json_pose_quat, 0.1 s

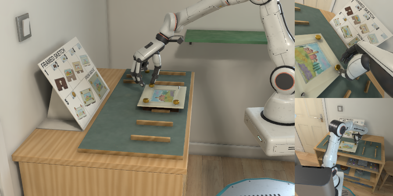R 609 -238 75, 0 0 -100, 96 27 0, 32, tips 19 40 176, 33 93 178, 9 93 178, -14 58 93, -30 55 85. Base. Camera 709 1332 664, -6 -92 -39, -100 7 -1
{"arm": {"position": [0.609, -0.238, 0.075], "rotation": [0.001, 0.602, 0.798, 0.002], "gripper": 0.032, "thumb": [0.019, 0.040, 0.176], "index": [0.033, 0.093, 0.178], "middle": [0.009, 0.093, 0.178], "ring": [-0.014, 0.058, 0.093], "little": [-0.030, 0.055, 0.085]}, "base": [0.000, 0.000, 0.000]}

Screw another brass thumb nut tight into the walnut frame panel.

{"arm": {"position": [0.594, -0.226, 0.073], "rotation": [-0.001, 0.602, 0.798, 0.001], "thumb": [0.020, 0.040, 0.176], "middle": [0.009, 0.092, 0.178]}}
